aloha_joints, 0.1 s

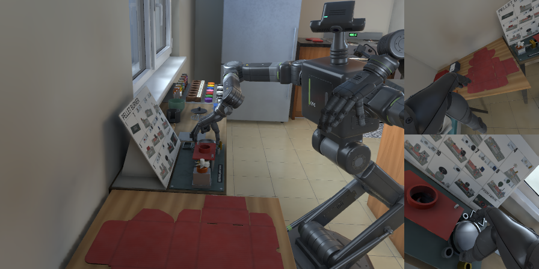R joints 89 49 -96 120 41 -85 97, 490 -201 47, 0 0 -100, 94 -35 0, 75, tips 13 -1 125, 24 89 126, 7 89 125, -10 43 56, -22 42 51. L joints -42 84 99 121 96 -101 25, 328 429 333, 0 0 -100, -100 0 0, 96, tips 15 12 123, 21 -106 124, 4 -106 125, -13 -107 122, -28 -104 102. Torso joints 201. Base. Camera 922 1155 630, -27 -89 -36, -96 28 2
[-0.728, 1.466, 1.724, 2.106, 1.676, -1.756, 0.440, 1.00, 0.015, 0.012, 0.123, 0.021, -0.106, 0.124, 0.004, -0.106, 0.125, -0.013, -0.107, 0.122, -0.028, -0.104, 0.102, 1.561, 0.859, -1.678, 2.103, 0.723, -1.490, 1.695, 0.78, 0.013, -0.001, 0.125, 0.024, 0.089, 0.126, 0.007, 0.089, 0.125, -0.010, 0.043, 0.056, -0.022, 0.042, 0.051, 0.201, 0.000, 0.000, 0.000]

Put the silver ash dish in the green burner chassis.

[-0.728, 1.465, 1.723, 2.106, 1.676, -1.756, 0.439, 1.00, 0.015, 0.012, 0.123, 0.021, -0.106, 0.124, 0.004, -0.106, 0.125, -0.013, -0.107, 0.122, -0.028, -0.104, 0.102, 1.546, 0.859, -1.684, 2.099, 0.704, -1.479, 1.703, 0.62, 0.015, 0.020, 0.126, 0.023, 0.079, 0.126, 0.007, 0.079, 0.124, -0.011, 0.044, 0.055, -0.022, 0.042, 0.051, 0.201, 0.000, 0.000, 0.000]
